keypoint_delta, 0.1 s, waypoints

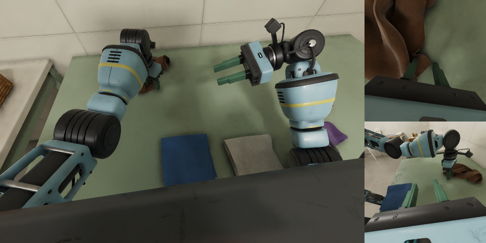R 109 295 344, -94 33 -9, -13 -11 99, 39. L -127 466 478, 8 99 13, 87 0 -49, 39. Base. Head -8 58. Camera 1282, 0 85 53, 100 0 0

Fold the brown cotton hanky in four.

R501499500500501500500500500 L500502500 B500500500 E500500
